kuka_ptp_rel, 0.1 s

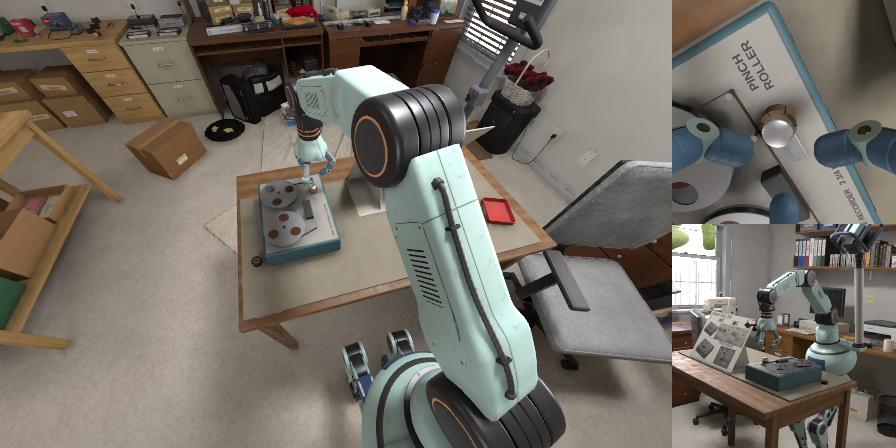R joints -13 37 65 -2 68 160, 583 131 155, 0 1 -100, -84 -54 0, 40, tips 0 -28 133, 24 14 132, -24 14 132. Torso joints 208. Base. Camera 46 192 665, 55 -14 -82, -24 -97 0

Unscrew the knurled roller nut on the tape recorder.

PTP_REL {A1 0.05, A2 0.10, A3 -0.14, A4 0.08, A5 0.01, A6 0.02}
GRIP(40.3)
